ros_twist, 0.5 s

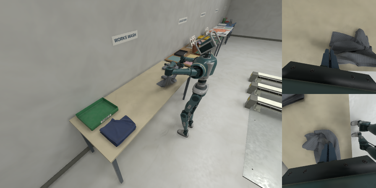R 395 -221 204, 14 -1 -99, -99 2 -14, 3. L 452 133 268, 43 -6 -90, -16 -99 -1, 4. Base. Camera -185 1534 1110, 48 -61 -62, -80 -61 -2

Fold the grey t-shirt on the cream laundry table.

right_twist: {linear: {x: 0.054, y: 0.013, z: 0.163}, angular: {x: 0.00, y: -0.19, z: 0.00}}
right_gripper: {position: 0.001}
left_twist: {linear: {x: 0.021, y: 0.031, z: 0.127}, angular: {x: -0.03, y: -0.18, z: -0.03}}
left_gripper: {position: 0.006}
cmd_vel: {linear: {x: 0.000, y: 0.000}, angular: {z: 0.000}}
